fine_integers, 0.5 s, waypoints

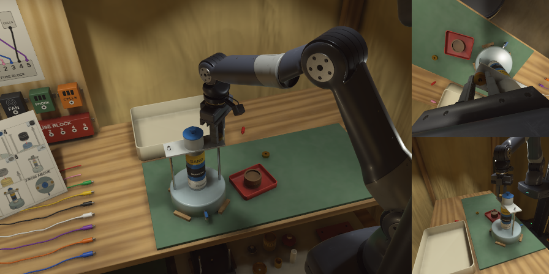R 525 290 1056, 0 0 -100, -71 70 0, 25. Base. Camera -299 498 1761, 75 -16 -64, -24 -97 -5
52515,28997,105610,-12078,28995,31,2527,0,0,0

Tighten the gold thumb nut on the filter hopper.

52412,28996,105507,-24876,19246,8,4027,-1,-30,-4
